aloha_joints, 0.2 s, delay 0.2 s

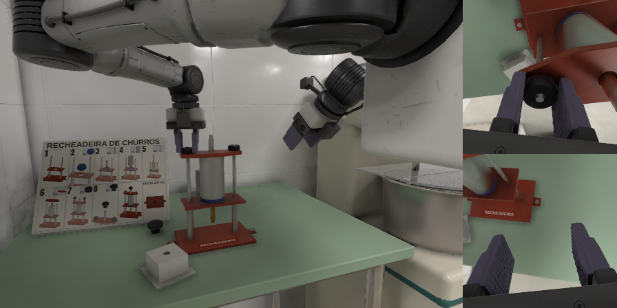R joints 94 15 -104 134 -140 91 109, 399 24 1106, 68 18 -71, 26 -97 0, 60. L joints 94 49 -100 97 92 -83 -151, 548 276 1083, 0 0 -100, -33 -94 0, 30. Torso joints 423. Base. Camera -161 387 1174, 94 -31 -15, -32 -95 -1
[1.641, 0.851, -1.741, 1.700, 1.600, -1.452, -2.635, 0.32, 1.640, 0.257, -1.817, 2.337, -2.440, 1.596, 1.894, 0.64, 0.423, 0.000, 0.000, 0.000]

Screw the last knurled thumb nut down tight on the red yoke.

[1.638, 0.851, -1.736, 1.699, 1.599, -1.455, -2.360, 0.49, 1.639, 0.256, -1.817, 2.337, -2.441, 1.596, 1.895, 0.64, 0.424, 0.000, 0.000, 0.000]
